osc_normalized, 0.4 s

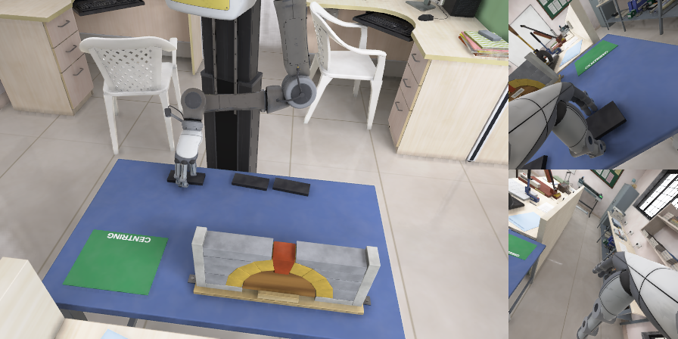R 488 -377 495, 0 0 -100, 100 0 0, 104, tips 9 -10 133, 25 112 135, 7 113 135, -11 113 131. L 425 99 17, 0 0 -100, -95 -30 0, 60, tips 12 -13 134, 26 -90 136, 7 -89 136, -11 -44 71. Base. Camera 1141 606 799, -70 -27 -66, -39 92 4

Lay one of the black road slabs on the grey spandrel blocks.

[0.000, 0.000, 0.000, 0.000, 0.000, 0.000, -1.00, 0.000, 0.000, 0.000, 0.000, 0.000, 0.000, 0.000, 0.000, 0.000, 0.000, 0.000, 0.000, -0.003, -0.003, -0.023, 0.000, 0.000, 0.000, -0.14, -0.001, -0.004, -0.006, -0.001, 0.000, -0.007, 0.000, 0.002, -0.002, 0.000, 0.000, 0.006, 0.000, 0.000, 0.000]
